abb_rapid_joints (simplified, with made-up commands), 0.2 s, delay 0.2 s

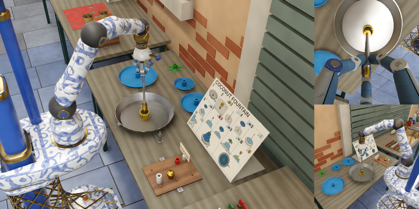R joints 9 25 40 97 -18 64 -147, 484 169 1035, 1 -1 -100, -100 -6 -1, 6, tips 0 -10 146, 10 6 146, -10 5 146. Torso joints 541. Base. Camera -18 -1133 2046, 30 69 -66, 91 -41 0
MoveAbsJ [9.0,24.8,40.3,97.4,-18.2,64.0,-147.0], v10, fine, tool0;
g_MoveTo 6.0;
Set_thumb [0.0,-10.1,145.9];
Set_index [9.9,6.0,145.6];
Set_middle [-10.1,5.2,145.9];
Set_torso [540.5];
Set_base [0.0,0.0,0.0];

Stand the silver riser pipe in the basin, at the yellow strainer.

MoveAbsJ [8.9,25.4,40.0,98.4,-18.8,62.5,-146.6], v30, fine, tool0;
g_MoveTo 0.0;
Set_thumb [0.0,4.8,137.5];
Set_index [-7.3,-4.8,133.6];
Set_middle [8.6,-5.1,133.0];
